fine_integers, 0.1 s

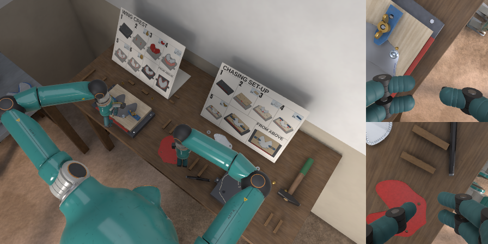R 386 36 112, 0 1 -100, -89 -46 0, 24, tips 0 -21 146, 12 20 147, -12 20 146. L 348 399 140, 1 0 -100, -88 -48 -1, 24, tips 0 21 129, 12 -20 131, -12 -20 131. Base. Camera 39 -234 1266, 37 28 -88, 58 -82 -2
38584,3554,11168,-26835,16249,73,2406,0,-2100,14561,1151,2021,14651,-1152,2012,14644,34761,39890,14017,-26967,15954,-87,2437,0,2142,12926,1152,-2013,13071,-1152,-1998,13070,0,0,0

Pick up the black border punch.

38543,3581,11200,-26842,16252,60,2405,0,-2126,14563,1151,2009,14656,-1151,2003,14687,34736,39933,14016,-26968,15955,-107,2468,0,2151,12924,1152,-2042,13084,-1152,-2006,13043,-431,-2502,-213
